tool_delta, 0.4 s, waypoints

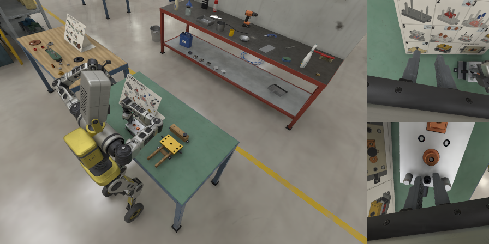R -334 1164 948, 0 100 0, -35 0 -94, 19. L -466 938 1152, 40 87 30, 59 0 -81, 28. Base. Camera 2108, 5 77 64, 100 -7 0

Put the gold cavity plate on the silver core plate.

R503500467500501497503 L500500500 B500500500
